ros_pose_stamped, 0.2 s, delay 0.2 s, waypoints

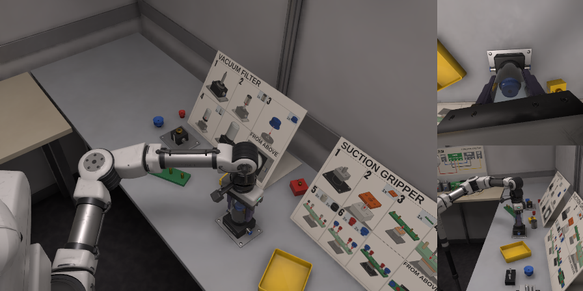R 696 250 82, 0 0 -100, -54 84 0, 54. Camera 447 -354 1010, 20 67 -71, 96 -28 1
pose: {position: {x: 0.6960, y: 0.2498, z: 0.0815}, orientation: {x: 0.284, y: -0.959, z: -0.001, w: 0.002}}
gripper: {position: 0.0545}

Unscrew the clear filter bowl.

pose: {position: {x: 0.6973, y: 0.2498, z: 0.0810}, orientation: {x: 0.503, y: -0.864, z: 0.005, w: 0.000}}
gripper: {position: 0.0446}
